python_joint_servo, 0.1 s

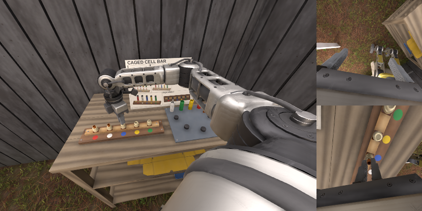R joints 86 40 -89 94 -93 88 -34, 475 -176 69, 0 0 -100, -100 3 0, 11. L joints -4 127 26 107 131 -95 29, 340 331 318, 0 0 -100, 0 -100 0, 110. Torso joints 409. Base. Head -44 38. Camera 102 -60 436, 57 -54 -62, -69 -72 0
right.servo_j([1.499, 0.697, -1.559, 1.642, -1.629, 1.542, -0.592])
right.gripper.move(0.011)
left.servo_j([-0.077, 2.214, 0.446, 1.864, 2.285, -1.661, 0.502])
left.gripper.move(0.110)
torso.move(0.409)
base.move(0.000, 0.000, 0.000)
head.move(-0.766, 0.669)

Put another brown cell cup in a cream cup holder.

right.servo_j([1.486, 0.696, -1.565, 1.642, -1.641, 1.526, -0.591])
right.gripper.move(0.009)
head.move(-0.764, 0.669)
